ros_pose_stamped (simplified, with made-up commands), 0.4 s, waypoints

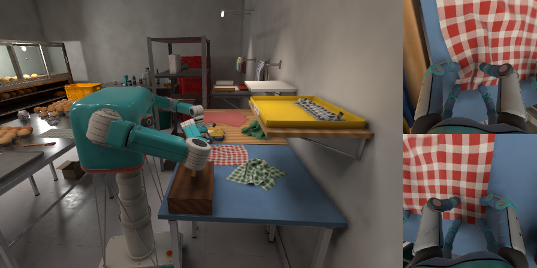R 384 49 22, 27 19 -94, -77 -54 -33, 48, tips 0 -31 123, 32 0 123, 0 30 122, -31 0 123. L 418 226 23, 19 -28 -94, 53 -78 34, 50, tips 0 32 123, 31 0 123, 0 -32 123, -32 0 123. Base. Camera 317 -936 567, 7 92 -38, 100 -8 -2
right_pose: {position: {x: 0.3837, y: 0.0489, z: 0.0218}, orientation: {x: -0.873, y: 0.457, z: -0.079, w: 0.151}}
right_gripper: {position: 0.0482}
right_thumb: {thumb_x: 0.0000, thumb_y: -0.0315, thumb_z: 0.1233}
right_index: {index_x: 0.0317, index_y: 0.0000, index_z: 0.1230}
right_middle: {middle_x: 0.0000, middle_y: 0.0301, middle_z: 0.1224}
right_ring: {ring_x: -0.0313, ring_y: 0.0000, ring_z: 0.1229}
left_pose: {position: {x: 0.4180, y: 0.2263, z: 0.0232}, orientation: {x: 0.941, y: 0.290, z: 0.049, w: 0.164}}
left_gripper: {position: 0.0504}
left_thumb: {thumb_x: 0.0000, thumb_y: 0.0317, thumb_z: 0.1229}
left_index: {index_x: 0.0312, index_y: 0.0000, index_z: 0.1228}
left_middle: {middle_x: 0.0000, middle_y: -0.0321, middle_z: 0.1231}
left_ring: {ring_x: -0.0318, ring_y: 0.0000, ring_z: 0.1233}
base: {forward: 0.0000, left: 0.0000, turn_left: 0.000}

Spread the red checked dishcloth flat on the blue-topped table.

right_pose: {position: {x: 0.3821, y: 0.0487, z: 0.0199}, orientation: {x: -0.873, y: 0.458, z: -0.079, w: 0.151}}
right_gripper: {position: 0.0521}
right_thumb: {thumb_x: 0.0000, thumb_y: -0.0316, thumb_z: 0.1232}
right_index: {index_x: 0.0318, index_y: 0.0000, index_z: 0.1229}
right_middle: {middle_x: 0.0000, middle_y: 0.0341, middle_z: 0.1244}
right_ring: {ring_x: -0.0314, ring_y: 0.0000, ring_z: 0.1229}
left_pose: {position: {x: 0.4162, y: 0.2261, z: 0.0219}, orientation: {x: 0.941, y: 0.290, z: 0.049, w: 0.165}}
left_gripper: {position: 0.0557}
left_thumb: {thumb_x: 0.0000, thumb_y: 0.0318, thumb_z: 0.1229}
left_index: {index_x: 0.0314, index_y: 0.0000, index_z: 0.1228}
left_middle: {middle_x: 0.0000, middle_y: -0.0378, middle_z: 0.1247}
left_ring: {ring_x: -0.0319, ring_y: 0.0000, ring_z: 0.1232}
